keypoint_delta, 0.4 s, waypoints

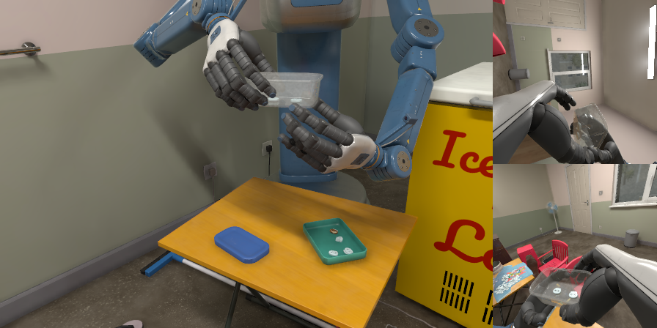R 41 154 753, 62 73 -27, -35 -4 -93, 67, tips 22 16 177, 30 105 178, 6 104 178, -18 102 172, -39 101 155. L 105 190 733, -74 -62 26, 34 0 94, 114, tips 22 1 177, 30 -134 178, 6 -134 178, -18 -74 170, -48 -101 160. Camera 1105, -2 39 92, 100 6 0

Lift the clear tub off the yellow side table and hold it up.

R523512493495499482504499510t501528497i499484497m500492498r500497500l500500500 L500500501501499503498501495t500501500i500499500m500500500r500500500l500500500
